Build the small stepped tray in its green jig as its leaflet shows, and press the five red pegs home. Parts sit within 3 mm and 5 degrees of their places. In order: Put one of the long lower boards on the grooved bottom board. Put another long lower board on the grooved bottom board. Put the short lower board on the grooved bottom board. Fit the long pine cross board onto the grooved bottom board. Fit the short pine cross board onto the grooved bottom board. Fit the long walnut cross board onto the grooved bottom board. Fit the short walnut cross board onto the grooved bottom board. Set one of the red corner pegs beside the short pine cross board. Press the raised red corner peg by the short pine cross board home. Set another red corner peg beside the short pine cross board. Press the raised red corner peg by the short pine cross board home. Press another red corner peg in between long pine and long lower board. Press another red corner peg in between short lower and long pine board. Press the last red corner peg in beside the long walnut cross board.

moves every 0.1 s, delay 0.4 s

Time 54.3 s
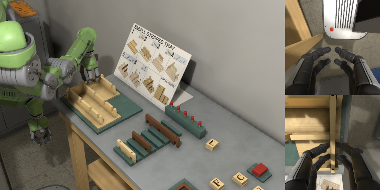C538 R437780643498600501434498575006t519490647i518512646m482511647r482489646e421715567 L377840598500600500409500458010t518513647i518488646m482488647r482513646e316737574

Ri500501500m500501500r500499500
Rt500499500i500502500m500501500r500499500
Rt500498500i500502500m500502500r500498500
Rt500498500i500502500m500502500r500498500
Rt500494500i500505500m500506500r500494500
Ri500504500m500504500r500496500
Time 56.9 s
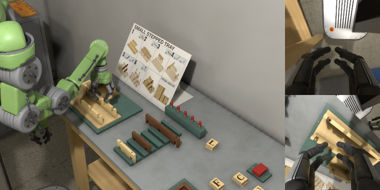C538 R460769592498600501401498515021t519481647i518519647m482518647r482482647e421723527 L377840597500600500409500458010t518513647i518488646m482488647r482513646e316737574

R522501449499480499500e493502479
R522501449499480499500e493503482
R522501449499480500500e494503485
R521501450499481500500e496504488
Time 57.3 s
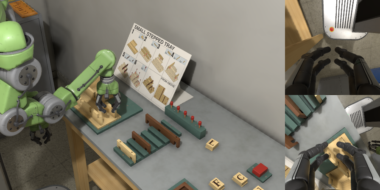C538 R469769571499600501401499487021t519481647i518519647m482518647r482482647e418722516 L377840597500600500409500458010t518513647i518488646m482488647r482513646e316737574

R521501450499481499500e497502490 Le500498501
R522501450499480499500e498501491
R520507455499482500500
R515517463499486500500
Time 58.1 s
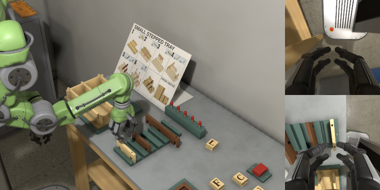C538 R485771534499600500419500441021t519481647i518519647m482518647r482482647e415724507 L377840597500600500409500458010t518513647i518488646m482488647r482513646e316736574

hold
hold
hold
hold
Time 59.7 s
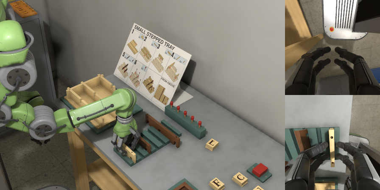C538 R487785530500600500423500436021t519481647i518519647m482518647r482482647e414730506 L377840597500600500409500458010t518513647i518488646m482488647r482513646e316736574

Rt500506500i500494500m500494500r500505500
Rt500506500m500494500r500505500
Rt500506500i500494500m500494500r500505500
Rt500506500i500494500m500494500r500505500
Rt500501499i500499500m500498499r500506500
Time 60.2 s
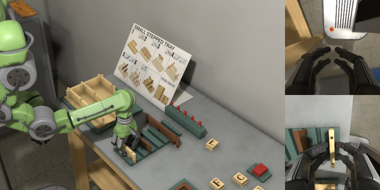C538 R487785530500600500423500436018t519484647i518517647m482517647r482483647e414730506 L377840597500600500409500458010t518513647i518488646m482488647r482513646e316736574

Rt500507496i500491496m500490495r500508496
Rt500514493i500482491m500481491r500516492
R500498500t500518491i500475487m500474487r500522488
R500489500i500476488
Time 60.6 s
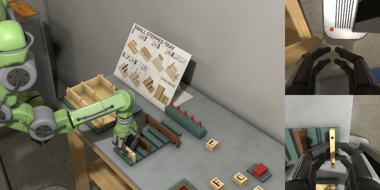C538 R487785530500600500423500436009t519488648i518513648m482513648r482488648e414730506 L377840597500600500409500458010t518513647i518488646m482488647r482513646e316736574

R499478500t500517492m500476488
R499466500
R499459502499501500500
R496458510499508500500e506486504
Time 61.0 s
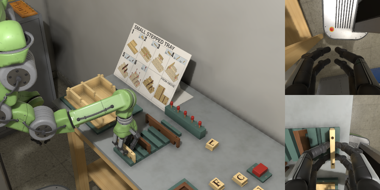C538 R487783530500600500423500436006t519489646i518512647m482511647r482489646e414729506 L377840597500600500409500458010t518513647i518488646m482488647r482513646e316736574

R491464520500516501500e506492505
R486478529500524501500
R484491536500530501500
R482499539500533500500
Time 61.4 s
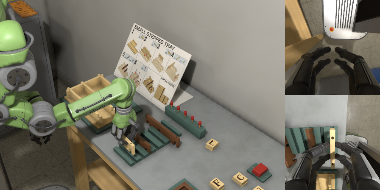C538 R486770530501600500422500438006t519489646i518512647m482511647r482489646e415725506 L377840597500600500409500458010t518513647i518488646m482488647r482513646e316736574

R482499539501533500500e502505508
R482500538501533500500e501500508
R482500538501533501500e502498510
R481500538501533500500e503499511
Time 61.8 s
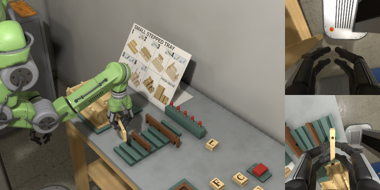C538 R480762545501600499403500475006t519489646i518512647m482511647r482489646e416725509 L377840597500600500409500458010t518513647i518488646m482488647r482513646e316736574

R482499538501533500500e503498512
R482499538501533500500e504497514
R482500537501533500500e504498516
R484502534501530500500e504499516
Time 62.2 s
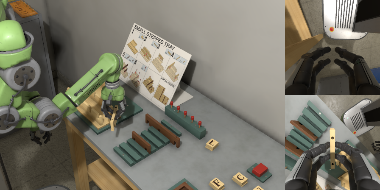C538 R472762561501600499403501522006t519490646i518512647m482511647r482489646e417724513 L377840597500600500409500458010t518513647i518488646m482488647r482513646e316736574

R486503529501526500500e503499515
R490508521501518500500e502501510
R494513512501511500500e501507505 Le500500500
R497510505501506501500
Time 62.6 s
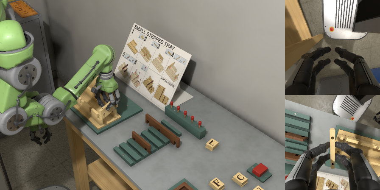C538 R466763574501600499419501559006t519490646i518512647m482511647r482489646e418724518 L377840597500600500409500458010t518513647i518488646m482488647r482513646e316736574

hold
hold
hold
hold
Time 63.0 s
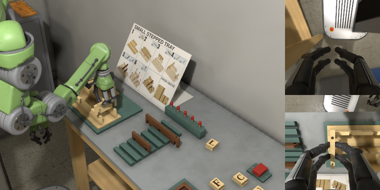C538 R462767583500600499436501577006t519490646i518512647m482511647r482489646e419725523 L377840597500600500409500458010t518513647i518488646m482488647r482513646e316736574

R501502499501498499500
R501504499
R501509499500498500500
R500514499
R500515499
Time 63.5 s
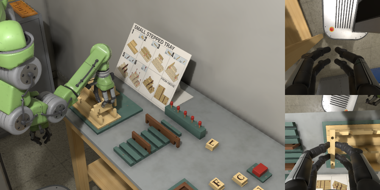C538 R462767583500600500436500577006t519490646i518512647m482511647r482489646e419725522 L377840597500600500409500458010t518513647i518488646m482488647r482513646e316736574

R500511500
R500505500
hold
hold
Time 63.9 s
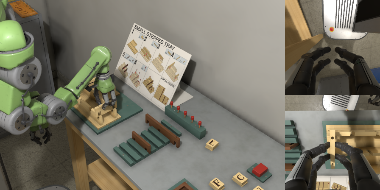C538 R462771582500600500434500575006t519490646i518512647m482511647r482489646e419728522 L377840597500600500409500458010t518513647i518488646m482488647r482513646e316736574

R500500499
R500501499
R500502499
R500503499t500516493i500476488r500522489
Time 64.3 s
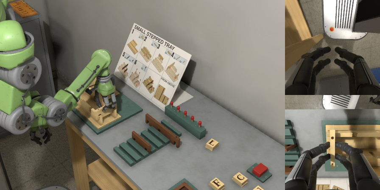C538 R462773583500600500434500575006t519490646i518512647m482511647r482489646e419729522 L377840597500600500409500458010t518513647i518488646m482488647r482513646e316736574

R500504500
R499505500
R499505500
R499506499
R499508499
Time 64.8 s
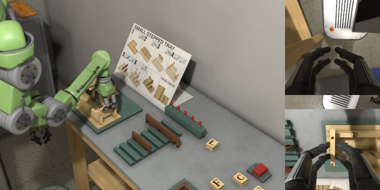C538 R463774582500600500434500575006t519489647i518512647m482511647r482489646e419729522 L377840597500600500409500458010t518513647i518488646m482488647r482513646e316736574

R500500499
hold
R500500499
hold
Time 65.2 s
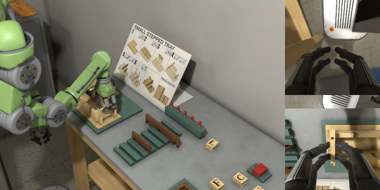C538 R463775583501600500434500575006t519489647i518511646m482511647r482489646e419730522 L377840597500600500409500458010t518513647i518488646m482488647r482513646e316736574

hold
hold
R499498499
R499496499
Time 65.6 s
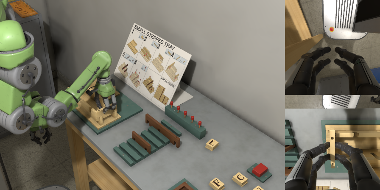C538 R463775583500600500434500575006t519489647i518511646m482511647r482489646e419730522 L377840597500600500409500458010t518513647i518488646m482488647r482513646e316736574

R500496499
hold
hold
hold
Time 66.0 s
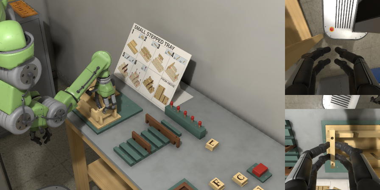C538 R462775582500600500434500575006t519489647i518511646m482511647r482489646e419730522 L377840597500600500409500458010t518513647i518488646m482488647r482513646e316736574

R500500500501501500500
R500501500
R499502500500501500500
R499504500
R500505500
R500505500
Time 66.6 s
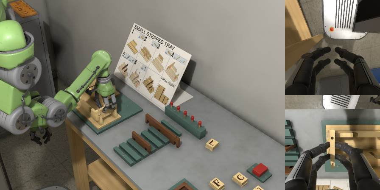C538 R463774583500600501435500576006t519489647i518511646m482511647r482489646e419730521 L377840597500600500409500458010t518513647i518488646m482488647r482513646e316736574

R500505499
R500505499
R500505499
R500505500
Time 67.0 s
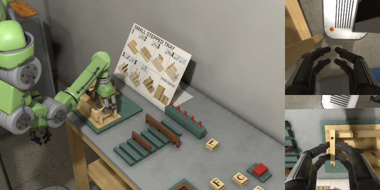C538 R462776583500600500435500576006t519489647i518511646m482511647r482489646e419731522 L377840597500600500409500458010t518513647i518488646m482488647r482513646e316736574

R500505500
R500505499
R500505499
R500505499
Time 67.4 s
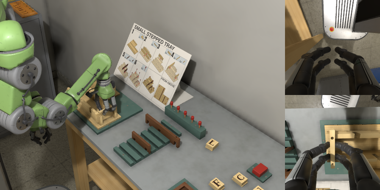C538 R462778583500600500435500576006t519489647i518511646m482511647r482489646e418732521 L377840597500600500409500458010t518513647i518488646m482488647r482513646e316736574

R500503500
hold
hold
Rt500513495i500483492m500482492r500517492
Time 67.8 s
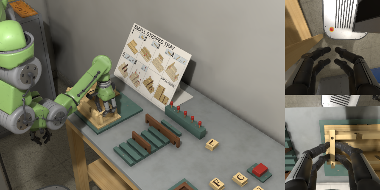C538 R462781583500600500435500576006t519489647i518511646m482511647r482489646e418733521 L377840597500600500409500458010t518513647i518488646m482488647r482513646e316736574

Rt500504499i500494498m500494498r500506498
Rt500499500i500501500m500501500r500499500
Ri500501500m500501500r500499500
Rt500498500i500501500m500502500r500499500
Ri500502500m500502500r500498500
Rt500494500i500505500m500506500r500495500
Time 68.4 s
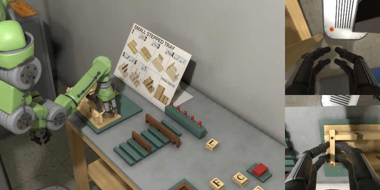C538 R462781583501600500435500576010t519487647i518513647m482513647r482487647e418733521 L377840597500600500409500458010t518513647i518488646m482488647r482513646e316736574

Rt500495499i500506500r500494500
Ri500504500r500497500
Ri500501500
R500499499
R500490499m500500499
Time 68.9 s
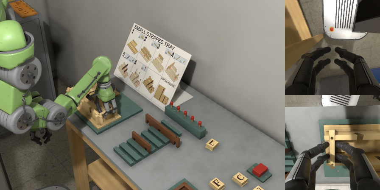C538 R462781583500600500435500576019t519482647i518517647m482517647r482483647e418733521 L377840597500600500409500458010t518513647i518488646m482488647r482513646e316736574

R501480499500501500500
R508473497500506500500
R518473493500512500500
R531481487500521500500
R541491483500528501500
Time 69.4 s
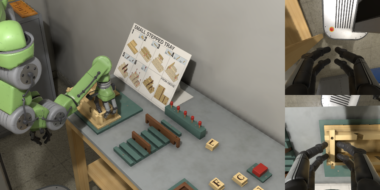C538 R462780583500600500435500576021t519481647i518518647m482519647r482482647e418732521 L377840597500600500409500458010t518513647i518488646m482488647r482513646e316736574

R546499481500531501500
R547500482500532500500
R547500481500532499500
R546499481500531499500
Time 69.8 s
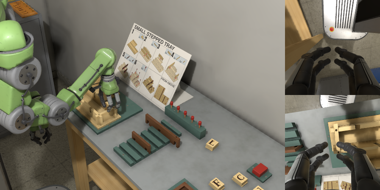C538 R470770580501600501449500586021t519481647i518518647m482519646r482482647e422728523 L377840597500600500409500458010t518513647i518488646m482488647r482513646e316736574

R546499481500531499500
R546499481500532500500
R546500481500532500500
R546500482499531499500
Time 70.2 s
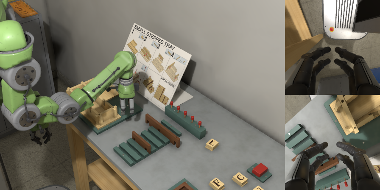C538 R491770571500600501498499600021t519481647i518518647m482519646r482482647e435728525 L377840597500600500409500458010t518513647i518488646m482488647r482513646e316736574

R546500482500531499500
R544501482500530499500
R536510485500525499500
R525519490500518498500
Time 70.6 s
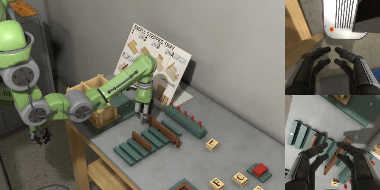C538 R511770564499600500542500591021t519481647i518518647m482519646r482482647e448725527 L377840597500600500409500458010t518513647i518488646m482488647r482513646e316736574

R513523495500510498500
R504520498
R499512500
hold
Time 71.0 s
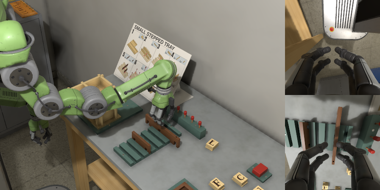C538 R528773557498600500574501568021t519481647i518518647m482519646r482482647e459723526 L377840597500600500409500458010t518513647i518488646m482488647r482513646e316736574

hold
R499500500
R499501500
R499506500
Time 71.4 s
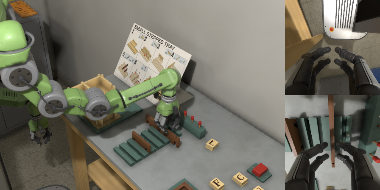C538 R530780556500600500577500563021t519481647i518518647m482519646r482482647e460724526 L377840597500600500409500458010t518513647i518488646m482488647r482513646e316736574

R499510500
R499512500
R499510500501499500500
hold
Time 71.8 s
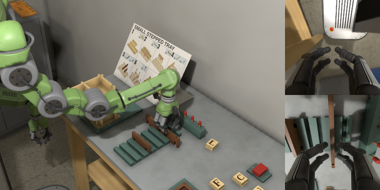C538 R530780557500600500577500564021t519481647i518518647m482519646r482482647e459725526 L377840597500600500409500458010t518513647i518488646m482488647r482513646e316736574

R499501499
hold
hold
hold
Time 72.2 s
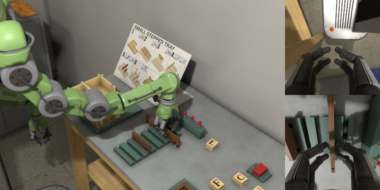C538 R530785557500600500577500564021t519481647i518518647m482519646r482482647e459726526 L377840597500600500409500458010t518513647i518488646m482488647r482513646e316736574

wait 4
Rt500505500i500495500m500496500r500505500
hold
Rt500505500i500495500m500496500r500505500
Rt500505500i500495500m500496500r500505500
Rt500505500i500495500m500496500r500505500
Rt500501500i500499500m500496501r500503500
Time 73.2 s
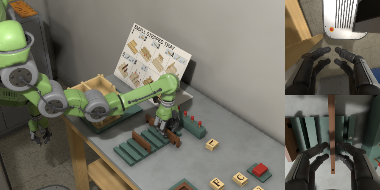C538 R530785557500600501577500564017t519484647i518516647m482517646r482484647e459726526 L377840597500600500409500458010t518513647i518488646m482488647r482513646e316736574

Rt500503499i500494498m500497499r500505498
Rt500509496i500485494m500488495r500513494
R499499500t500515493i500477489m500480490r500521489
Rt500517492i500475488m500478489r500523488
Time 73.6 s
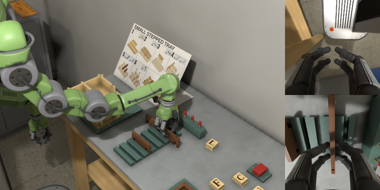C538 R530785557500600501577500564009t519488647i518513648m482514647r482488647e459726526 L377840597500600500409500458010t518513647i518488646m482488647r482513646e316736574

R499493499
R499483499
R499470500
R499459500e503483502 Le500500500
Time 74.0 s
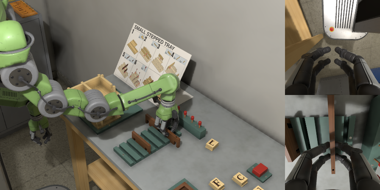C538 R530785557500600501577500564007t519489647i518512647m482512646r482489646e459726526 L377840597500600500409500458010t518513647i518488646m482488647r482513646e316736574

R493456505499497500500
R483460514499490500500
R472471524500483501500
R463485532500478501500
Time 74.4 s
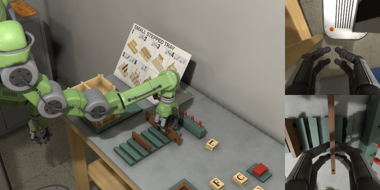C538 R530777557500600501577499564006t519489646i518511647m482512646r482489646e459723526 L377840597500600500409500458010t518513647i518488646m482488647r482513646e316736574

R457496536500476501500
R455500538500474501500
R457499537500474501500
R457499537500474501500
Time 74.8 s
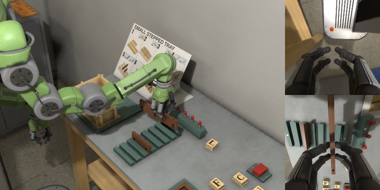C538 R522762563500600501565499576006t519489646i518511647m482512646r482490646e454720529 L377840597500600500409500458010t518513647i518488646m482488647r482513646e316736574

R457500537500475501500
R457500537500475501500
R457499536500475501500
R457499536500475500500
